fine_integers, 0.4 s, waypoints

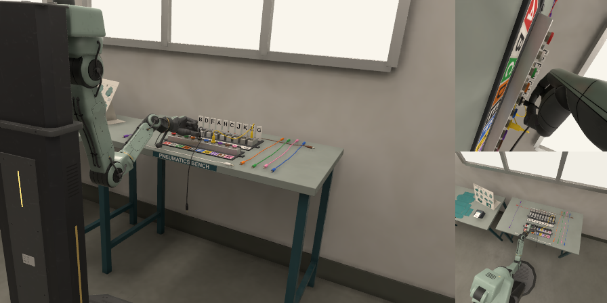R 705 -154 931, 36 -90 -24, 93 36 6, 0, tips 22 43 129, 25 66 132, 8 54 76, -13 51 68. Base. Camera -867 -839 1400, 90 31 -31, 35 -94 7
70467,-15442,93146,10987,15305,-7908,0,2164,4259,12857,2498,6607,13151,840,5431,7591,-1347,5141,6773,0,0,0

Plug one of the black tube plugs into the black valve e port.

70480,-15506,93130,10979,15300,-7916,0,2164,4159,12857,2483,6709,13156,842,5429,7601,-1349,5137,6782,-4,0,-1
